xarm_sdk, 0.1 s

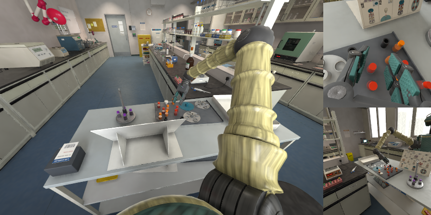R 622 -592 139, -23 65 -72, 94 34 1, 44. Base. Head -37 36. Camera 120 -54 607, 65 -49 -59, -60 -80 0
arm.set_servo_cartesian([622.3, -592.0, 138.9, 179.2, -43.8, 110.2])
arm.set_gripper_position(332)
base.move(0.0, 0.0, 0.0)
head.move(-37.0, 35.9)

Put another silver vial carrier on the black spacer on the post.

arm.set_servo_cartesian([580.6, -622.8, 133.6, 179.5, -43.8, 109.5])
base.move(0.1, 0.0, 0.0)
